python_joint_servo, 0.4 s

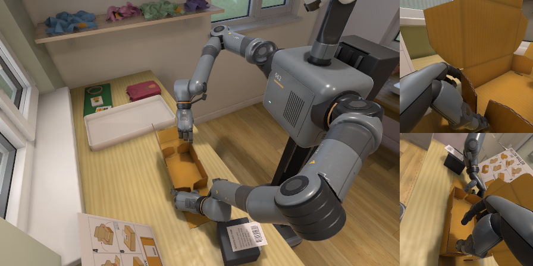R joints 46 86 -61 133 92 -42 -22, 442 -165 131, -1 -4 -100, 29 96 -4, 18, tips 17 23 124, 26 70 125, 6 44 75, -13 40 67. L joints 82 51 -121 108 139 29 2, 521 40 20, -1 -65 -76, -96 21 -17, 52, tips 27 1 123, 28 -92 125, 6 -44 74, -13 -41 65. Torso joints 681. Base. Camera 565 489 783, -19 -70 -69, -96 28 -2
right.servo_j([0.805, 1.509, -1.073, 2.316, 1.608, -0.734, -0.378])
right.gripper.move(0.018)
right.move_thumb(0.017, 0.023, 0.124)
right.move_index(0.026, 0.070, 0.125)
right.move_middle(0.006, 0.044, 0.075)
right.move_ring(-0.013, 0.040, 0.067)
left.servo_j([1.425, 0.899, -2.104, 1.886, 2.420, 0.501, 0.030])
left.gripper.move(0.052)
left.move_thumb(0.027, 0.001, 0.123)
left.move_index(0.028, -0.092, 0.125)
left.move_middle(0.006, -0.044, 0.074)
left.move_ring(-0.013, -0.041, 0.065)
torso.move(0.681)
base.move(0.000, 0.000, 0.000)

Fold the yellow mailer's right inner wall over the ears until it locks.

right.servo_j([0.798, 1.512, -1.053, 2.287, 1.684, -0.714, -0.455])
right.move_thumb(0.016, 0.023, 0.124)
left.servo_j([1.398, 0.880, -2.102, 1.870, 2.402, 0.531, 0.014])
left.gripper.move(0.049)
left.move_thumb(0.017, -0.003, 0.124)
left.move_index(0.028, -0.090, 0.125)
left.move_middle(0.006, -0.044, 0.073)
left.move_ring(-0.013, -0.041, 0.066)
